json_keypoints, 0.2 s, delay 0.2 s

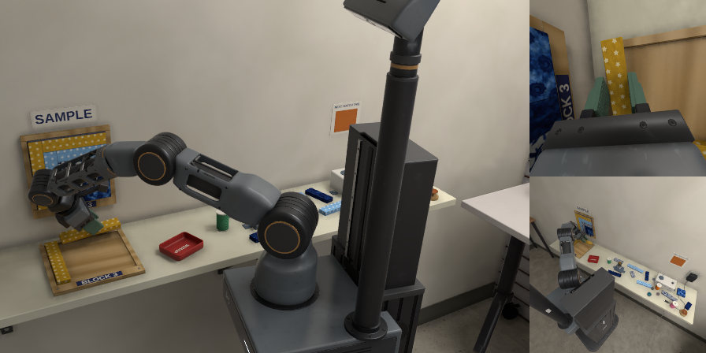R 467 -401 943, -52 -33 -79, -28 94 -20, 30. Base. Camera 434 944 1697, -29 -86 -42, -95 30 4
{"arm": {"points": [530.0, -362.3, 1037.9, 474.5, -425.0, 948.3, 460.4, -377.9, 938.1]}, "base": [0.0, 0.0, 0.000]}

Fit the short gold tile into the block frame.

{"arm": {"points": [534.7, -368.8, 1036.0, 475.9, -424.9, 944.7, 467.0, -380.2, 934.8]}}
